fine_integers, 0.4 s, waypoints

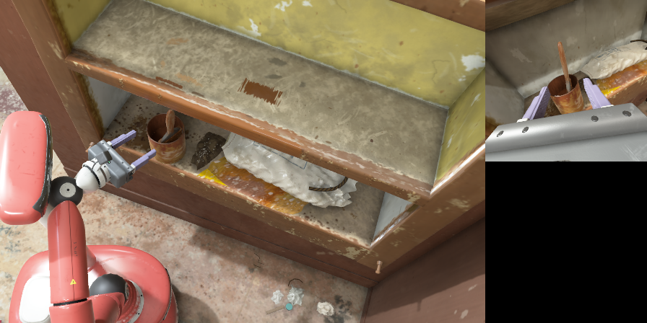R 194 284 176, 68 70 -21, 70 -71 -7, 66. Camera 351 -274 1095, 9 48 -87, 100 -5 8
19396,28425,17646,-19699,-7434,-15389,6551

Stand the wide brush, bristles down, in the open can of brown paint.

done
